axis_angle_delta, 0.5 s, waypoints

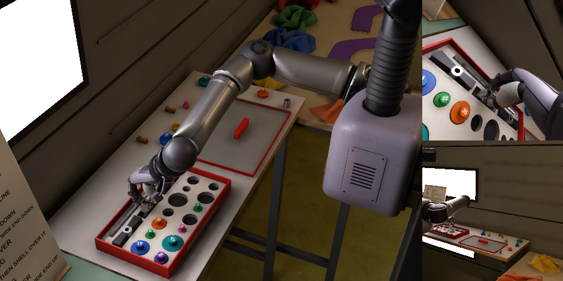R 492 159 49, 0 -2 -100, 100 -8 1, 13, tips 12 26 105, 20 51 105, 5 53 106, -9 36 48. Base. Camera -40 882 914, 35 -71 -61, -89 -45 0

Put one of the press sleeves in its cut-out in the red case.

position: 0.0 0.0 -1.3; rotation: -0.81 -0.59 -0.01 0.2; gripper: 0.0; thumb: 0.0 0.7 -0.2; index: 0.0 -0.4 -0.1; middle: 0.0 -0.3 -0.1; ring: 0.0 0.0 -0.1
base: 0.0 0.0 0.0
